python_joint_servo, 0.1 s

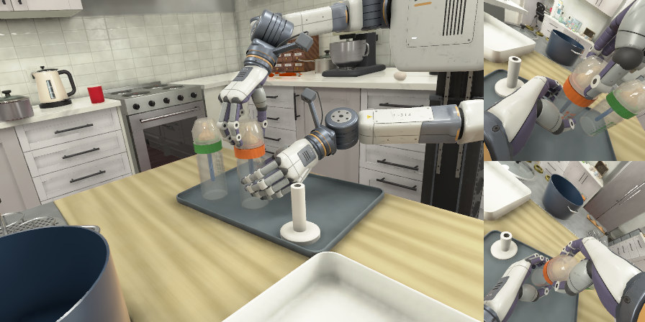R joints 85 31 -89 82 -125 65 -122, 692 -126 165, 1 0 -100, 100 1 1, 53, tips 14 10 124, 25 78 125, 6 79 125, -10 42 56, -22 41 51. L joints 46 4 -69 70 -19 -45 144, 688 -126 74, 50 -74 -44, -83 -56 -1, 55, tips 15 -13 124, 21 -81 125, 5 -83 126, -12 -81 121, -27 -79 109. Torso joints 697. Camera 1091 370 337, -57 -75 -33, -77 63 -10
right.servo_j([1.482, 0.533, -1.554, 1.427, -2.184, 1.136, -2.126])
right.gripper.move(0.053)
right.move_thumb(0.014, 0.010, 0.124)
right.move_index(0.025, 0.078, 0.125)
right.move_middle(0.006, 0.079, 0.125)
right.move_ring(-0.010, 0.042, 0.056)
right.move_little(-0.022, 0.041, 0.051)
left.servo_j([0.808, 0.069, -1.196, 1.223, -0.329, -0.789, 2.519])
left.gripper.move(0.055)
left.move_thumb(0.015, -0.013, 0.124)
left.move_index(0.021, -0.081, 0.125)
left.move_middle(0.005, -0.083, 0.126)
left.move_ring(-0.012, -0.081, 0.121)
left.move_little(-0.027, -0.079, 0.109)
torso.move(0.697)

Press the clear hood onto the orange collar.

right.servo_j([1.456, 0.521, -1.568, 1.402, -2.194, 1.113, -2.126])
right.gripper.move(0.039)
right.move_thumb(0.018, 0.050, 0.115)
right.move_index(0.023, 0.061, 0.122)
right.move_middle(0.006, 0.060, 0.120)
right.move_ring(-0.011, 0.043, 0.056)
right.move_little(-0.021, 0.042, 0.051)
left.servo_j([0.811, 0.067, -1.195, 1.215, -0.324, -0.783, 2.518])
left.gripper.move(0.041)
left.move_thumb(0.015, -0.021, 0.124)
left.move_index(0.021, -0.076, 0.125)
left.move_middle(0.005, -0.080, 0.126)
left.move_ring(-0.012, -0.080, 0.121)
